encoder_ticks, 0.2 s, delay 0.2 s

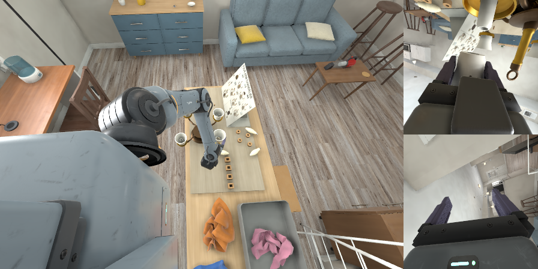R joints -20 139 -18 126 57 -50 26, 579 -395 1640, 98 -5 18, 18 24 -95, 94. L joints 35 44 -108 82 -29 -100 3, 310 466 1011, 43 84 -33, -89 46 2, 67. Torso joints 768. Base. Head 85 63. Camera 165 62 1881, 4 44 -89, 100 -9 0
1823,3625,1846,3485,2697,1479,2349,94,2442,2551,818,2981,1719,911,2082,67,768,0,0,2048,3015,2770

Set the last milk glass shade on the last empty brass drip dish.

1822,3625,1847,3485,2697,1479,2348,94,2409,2492,801,2905,1742,925,2099,62,768,0,0,2048,3014,2770
